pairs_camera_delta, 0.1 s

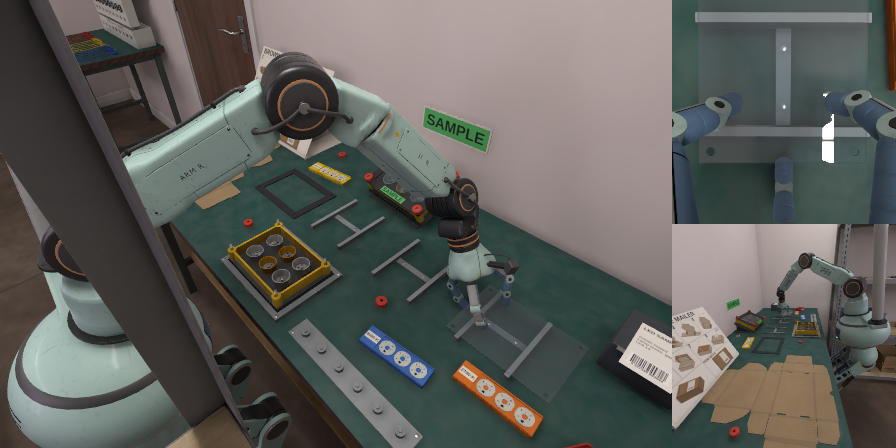R 305 175 790, 35 89 29, -93 37 0, 76, tips 0 -46 146, 40 23 146, -40 23 146. Base. Camera 694, -4 -76 -65

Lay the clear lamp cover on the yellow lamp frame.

position x=+0 y=-2 z=+0 rotation rx=-4.8 ry=+2.8 rz=-3.0 grip=+1 thumb thumb_x=+0 thumb_y=+0 thumb_z=+0 index index_x=+0 index_y=+0 index_z=+0 middle middle_x=+0 middle_y=+0 middle_z=+0 | base forward=+0 left=+0 turn_left=+0.0
